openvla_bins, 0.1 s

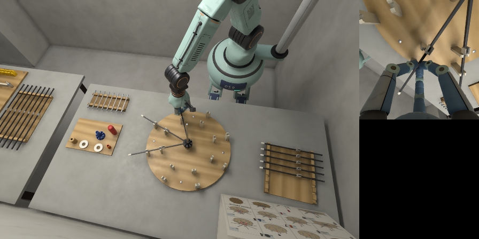R 2 -43 973, 5 48 88, -98 20 -6, 1, tips 0 -11 147, 5 4 146, -6 5 145. Base. Camera 929, -5 -47 -88

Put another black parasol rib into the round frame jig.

128 130 130 128 128 129 12 128 128 128 128 128 128 128 128 128 128 128 128
